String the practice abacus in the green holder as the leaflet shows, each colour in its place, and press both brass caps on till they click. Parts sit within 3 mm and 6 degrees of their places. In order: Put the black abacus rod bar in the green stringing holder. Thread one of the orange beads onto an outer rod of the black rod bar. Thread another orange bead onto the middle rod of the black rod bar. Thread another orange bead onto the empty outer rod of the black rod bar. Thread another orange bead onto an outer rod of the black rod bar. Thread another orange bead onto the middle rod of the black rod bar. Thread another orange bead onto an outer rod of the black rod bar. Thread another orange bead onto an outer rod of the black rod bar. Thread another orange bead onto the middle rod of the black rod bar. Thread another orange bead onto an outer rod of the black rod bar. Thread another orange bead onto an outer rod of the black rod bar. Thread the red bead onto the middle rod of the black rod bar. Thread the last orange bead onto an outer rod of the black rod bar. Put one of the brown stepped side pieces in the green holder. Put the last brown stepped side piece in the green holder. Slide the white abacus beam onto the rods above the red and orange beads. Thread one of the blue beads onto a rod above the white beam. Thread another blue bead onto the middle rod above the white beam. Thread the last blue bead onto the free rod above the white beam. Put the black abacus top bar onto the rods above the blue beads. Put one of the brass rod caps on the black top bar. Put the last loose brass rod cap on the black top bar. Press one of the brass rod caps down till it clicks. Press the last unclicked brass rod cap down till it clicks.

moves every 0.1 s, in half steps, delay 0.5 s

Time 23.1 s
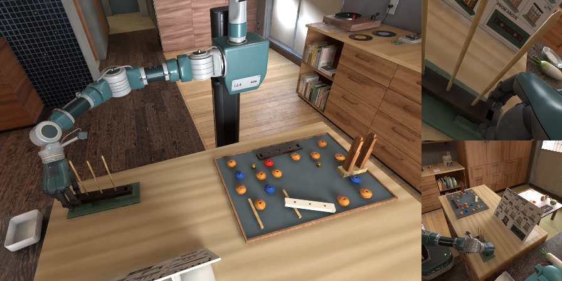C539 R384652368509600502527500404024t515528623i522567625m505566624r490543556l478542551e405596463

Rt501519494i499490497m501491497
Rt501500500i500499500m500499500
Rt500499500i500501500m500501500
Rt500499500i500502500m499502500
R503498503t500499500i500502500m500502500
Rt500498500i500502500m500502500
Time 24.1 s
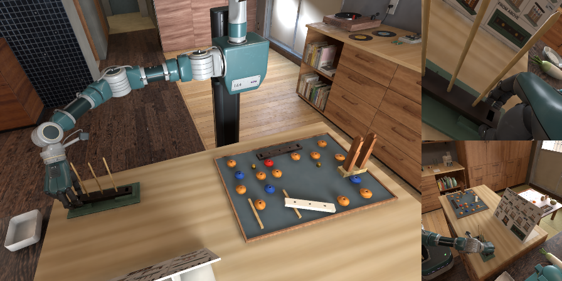C539 R385653368509600502527500404029t515525624i523569625m505569625r490543556l478542551e405596464

R499490502r500500504
R490474501r500500502l500500502
R487458489r500500502
R490448470
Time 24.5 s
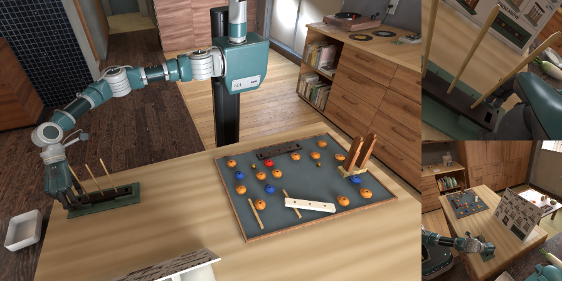C539 R385653368509600502527500404044t515518624i523577625m506576625r490542559l478541553e405596464

R505444449r500499501l501500502
R526442429501498502500r500499501
R549444420r500499501
R566450422499498502500l500499501
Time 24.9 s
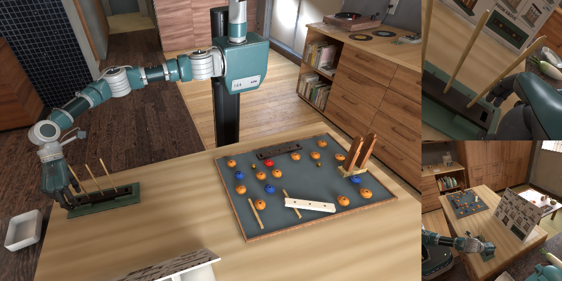C539 R383650367509600502526499404046t515516624i524577625m506577625r490541564l478540557e406596463

R579458433r500500501
R592464444e522478467
R601472453499500502500e513478478
R607478460
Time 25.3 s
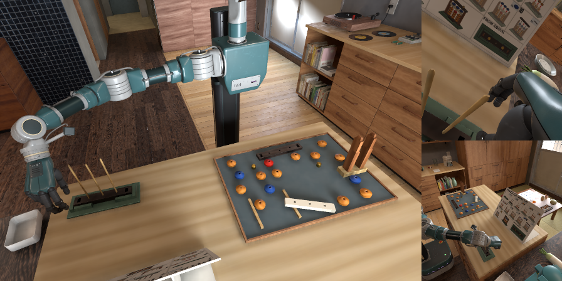C539 R385639355508600502527500404046t515516624i524577625m506577625r490540565l479540559e410594451

R612486469499498502500
R614490477
R614494483
R615498489
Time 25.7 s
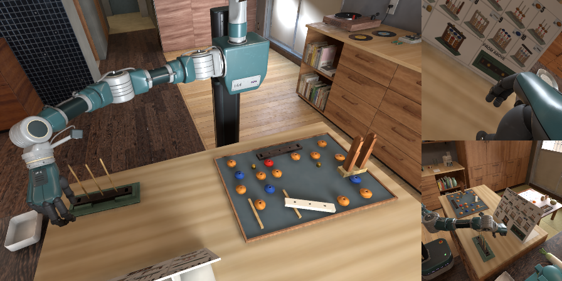C539 R402631341507600502528500404046t515516624i524577625m506577625r490540566l478539560e416590440

R617500495500498500500e511492487
R618502499e514488482
R616504506501498502500e513490486
R615508510e514492484
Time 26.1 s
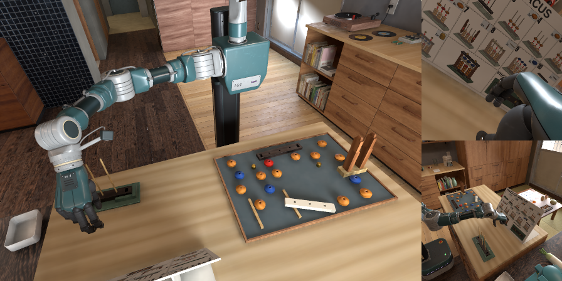C539 R424629334505600501528500404046t515516624i524577625m506577625r490540566l478539560e417588438

R616512514
R615512518498498501500
R613516525
R612514531
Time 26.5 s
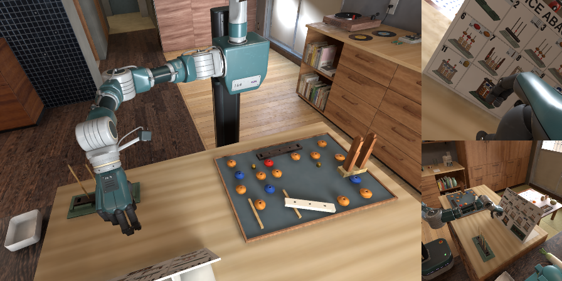C539 R448629333505600501529500404046t515516624i524577625m506577625r490540566l478539560e419587436

R610518536501500502500e524490475
R607520543501498502500e526486474
R603520550
R599520558
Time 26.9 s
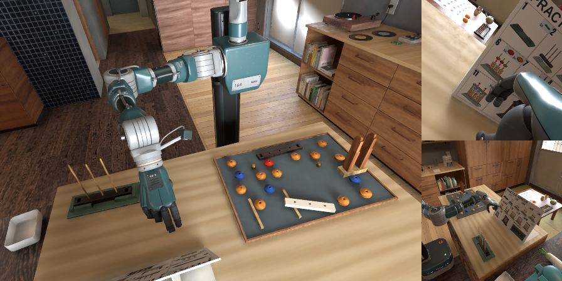C539 R471632335503600501530500405046t515516624i524577625m506577625r490540566l478539560e422585432

R591524568501500502500
R582524579501498502500
R568524587501498502500e512496491
R548522593e502496499
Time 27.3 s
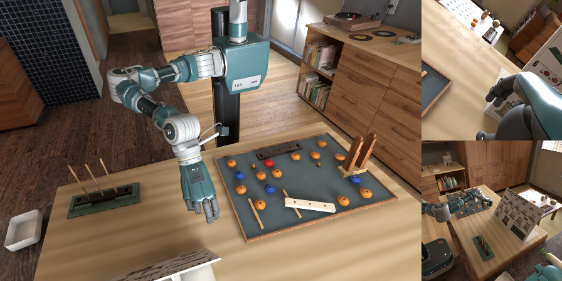C539 R494636343502600500531500405046t515516624i524577625m506577625r490540566l478539560e427583427

R532516585
R514512567
R505508542
hold
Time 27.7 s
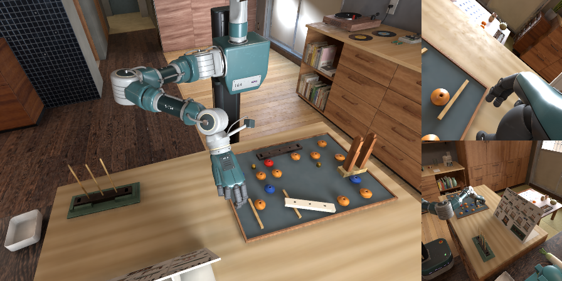C539 R511641357501600500531500405046t515516624i524577625m506577625r490540566l478539560e431583423

hold
hold
R501514502501492502500
R501528502501488502500
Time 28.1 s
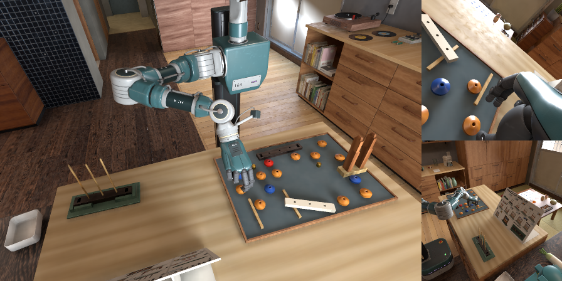C539 R517644373501600500531499405046t515516624i524577625m506577625r490540566l478539560e431583424

R501540502501488502500
R502542501501490502500
R501540502
R501532502
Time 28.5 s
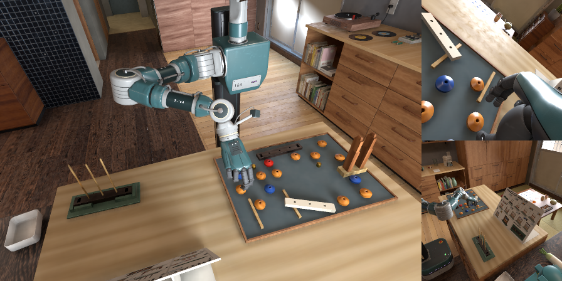C539 R517645374501600500532500405046t515516624i524577625m506577625r490540566l478539560e430583424

R501518502
hold
hold
hold
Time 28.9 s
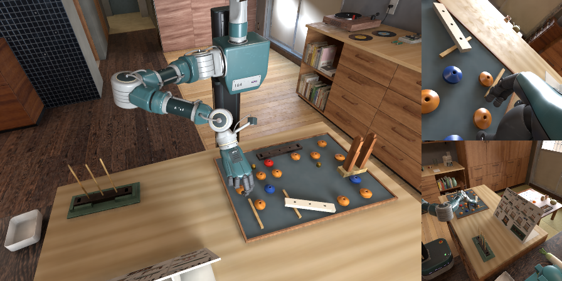C539 R517653374499600501539501408046t515516624i524577625m506577625r490540566l478539560e430586423

Rt500505500i500495500m500495500
Rt500510500m500491500
Rt500504500i500495500m500496500
Rt500503500i500495500m500496500
Rt500502500i500496500m500497500
hold
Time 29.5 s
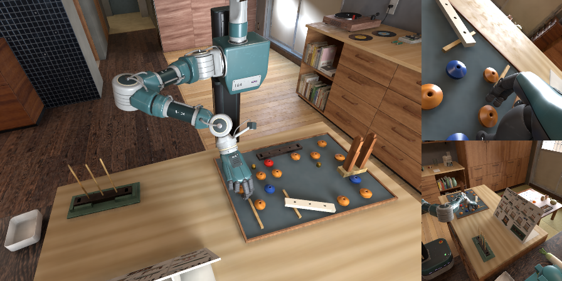C539 R516657374499600501539501408046t515516624i524577625m506577625r490540566l478539560e430588423

Rt500500501i500499500m500501500
Rt501506499i500496499m500497499r500500499l500500499
Rt501517496i499491498m500492498r500500497l501500497
Rt502523493i498488497m500488496
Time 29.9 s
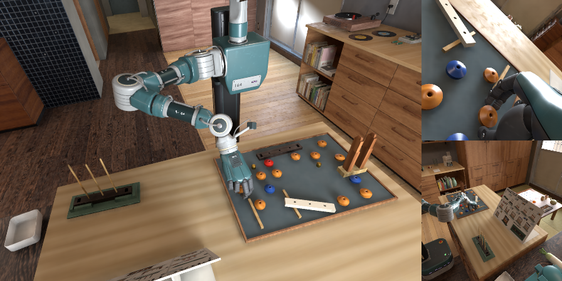C539 R516657374499600501539501408034t515522624i524571625m506571625r490540566l478539560e430588423

Rt501515496i499492498m500492498r500500497l501501497
Rt501512497m500493498r500500497l501501497
R501490502t501509498i500495499m500494499r500500497
R499472502t500507499i499497500m500495499r500500497l500500498e492484508
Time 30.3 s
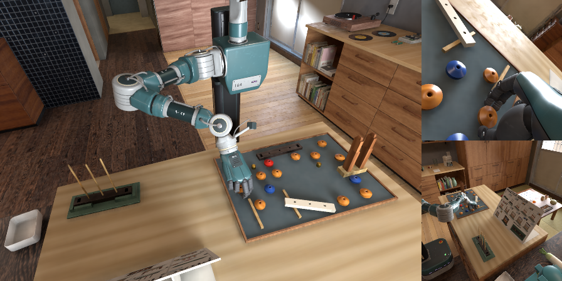C539 R516657374499600501539501408029t515524624i524568625m506569625r490540566l478539560e430588423

R480452501498500501500t500505499i499499500m500496499r500500497l500500498
R453438503498502501500t500503500m500497499
R426432502500504500500t500502500i500499500m500498499r499501499l500501499
R411432502500504500500t500502500i500499500r499502500l500501500
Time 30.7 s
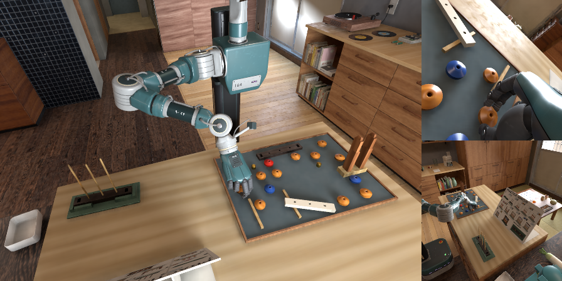C539 R516657374499600501539501408025t515527624i524565625m506567625r490540562l479540556e430588423

R406436499500504500500t500502499i501500500m500499499r500501502l500500502
R404438499500504500500t500501500r500500503
R400440498500504500500m500499500l500499503
R399442501498504501500t500501500i499500500m500499500r500500502
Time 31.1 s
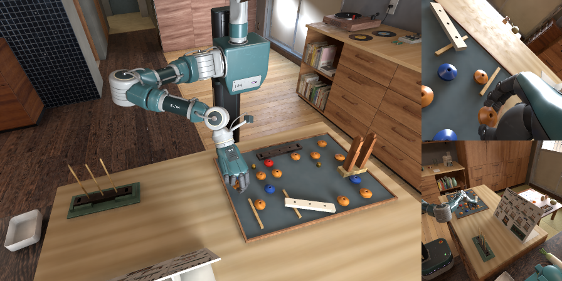C539 R512648373499600500539500408026t515526624i523566625m506567625r490540559l479540553e426585427

R399446501501504502500r500500502l501500502
R396448500501504502500
R396450500500506500500t500501500r500500502
R394452500l500500501
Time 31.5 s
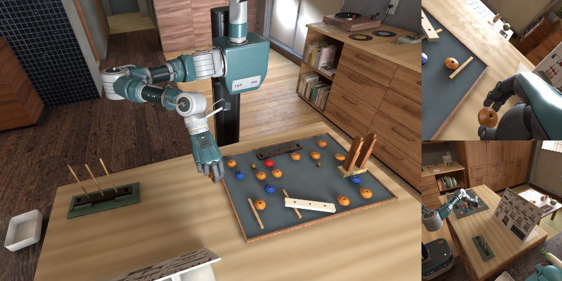C539 R493635373500600500536500407028t515524624i524566625m506568625r490541560l478540555e415588442

R394454500499504502500m499500500
R392456501499504502500
R392458501500506500500
R392462499500506500500m501500500
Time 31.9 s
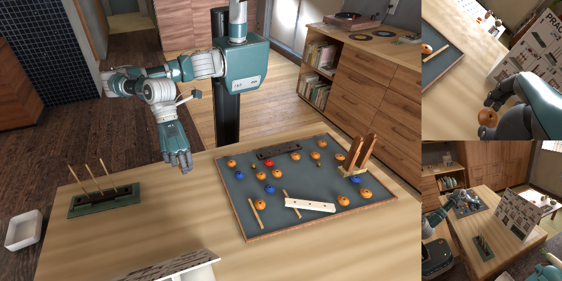C539 R471624372500600500534500406028t515524625i523566626m506568625r490541563l479540557e408593455

R390466499
R388472500499504502500
R388476500501506502500
R388482500
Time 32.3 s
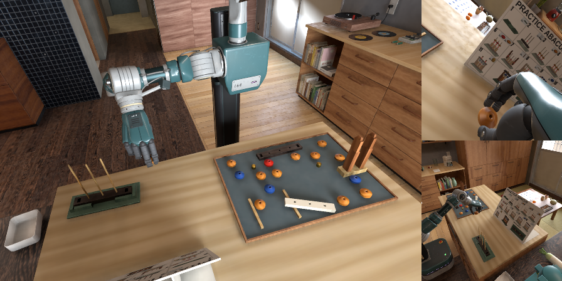C539 R449614372500600500531500405028t515524625i523566626m506568625r490541564l479540558e406597462

R390490499498504501500
R392500501498504501500
R409506502499504502500
R434508502501504502500
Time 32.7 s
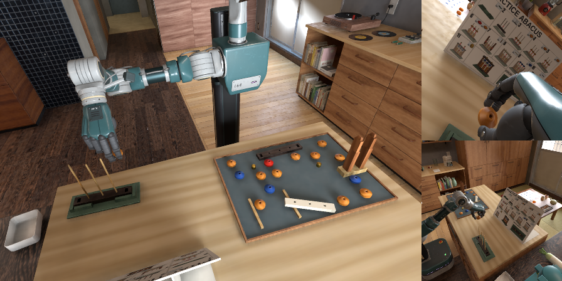C539 R426608371500600500528499404029t515524625i523566626m507568625r490541564l479540558e405598465

R463506502
R486502502
hold
hold
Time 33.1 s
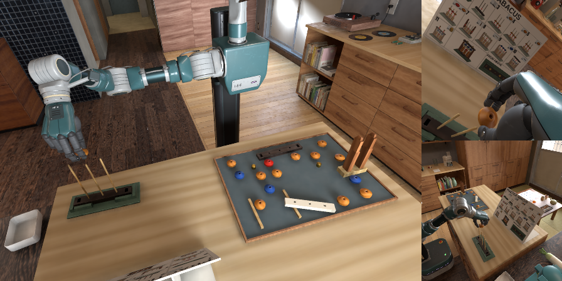C539 R402606370501600500525499403029t515524625i523566626m507568625r490541564l479540558e405597464

R501510498
R500520494
R501524496
R502520499
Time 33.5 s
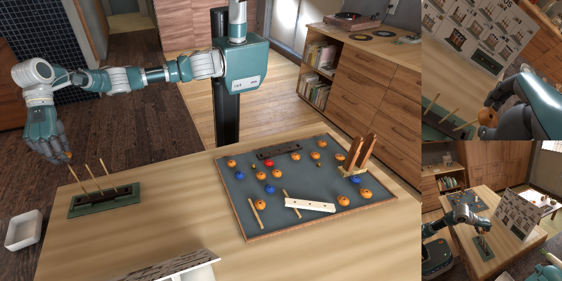C539 R393607370500600500523500403029t515524625i523566626m507568625r490541564l479540558e406596462

R502516501498500501500
R502518501
R502528501
R503538503
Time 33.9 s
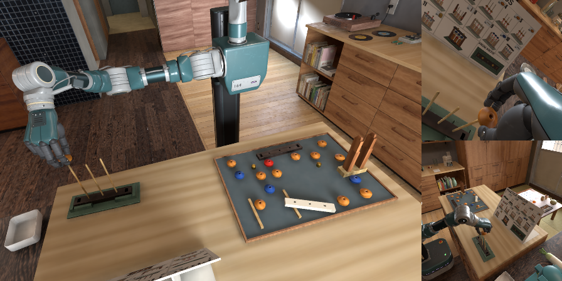C539 R393610369500600500523500403029t515524625i523566626m507568625r490541564l479540558e406596463

R501546504
R501548502
R501544502
R502534501
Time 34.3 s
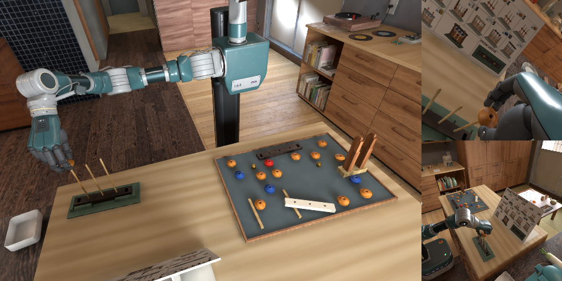C539 R393614369500600499523499403029t515524625i523566626m507568625r490541564l479540558e405597464

R503518503
R503506503
hold
hold
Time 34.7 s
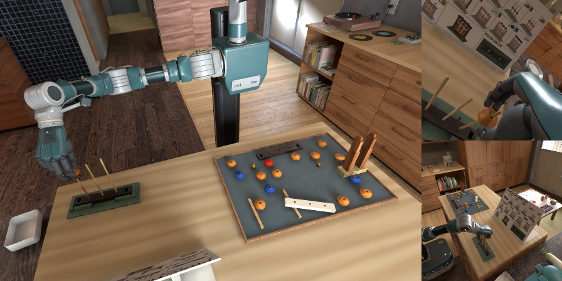C539 R392624369500600500523500403029t515524625i523566626m507568625r490541564l479540558e405599468

hold
R501492502t500501500
R501480502t500499500i500501500m500501500
R502462501t500498500i500502500m500502500
R503440503t500497500i500503500m500503500
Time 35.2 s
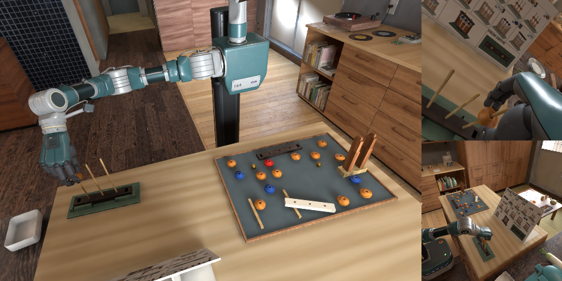C539 R393628369500600499523499403029t515524625i523566626m507568625r490541564l479540558e404599469

R507420502t500495500i500506500m500505500
R527418501t500493500i500509500m500508500r500500501l500500501
R553428498t500495500m500506500
R582452496500498500500
R600476495r500499501l500499501
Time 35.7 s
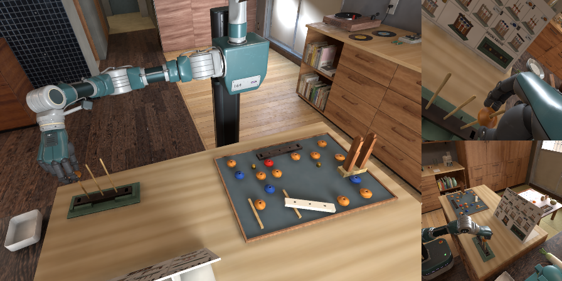C539 R392624369500600499523499403030t515523625i523567626m507569625r490541564l479540558e404599468

R610494495502498499500
R612502492502498499500
R612508492
R612512494500498500500
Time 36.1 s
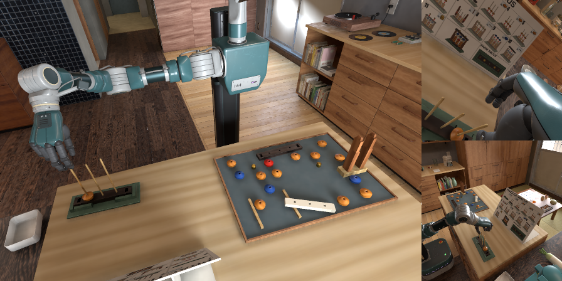C539 R398609368500600499523499403045t515517625i523576626m507576625r490541565l478540559e405596464

R612514494
R612516492499496498500
R610518493
R609520495
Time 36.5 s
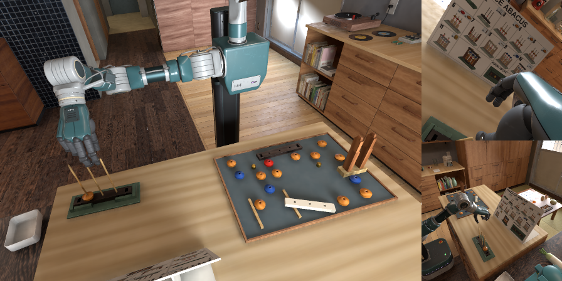C539 R419606367500600500524500403047t515516625i523577626m507577625r490540566l478539560e406595462

R609522495500498500500
R610522493e520484459
R610524493500498500500e525480454
R609526495e526480451
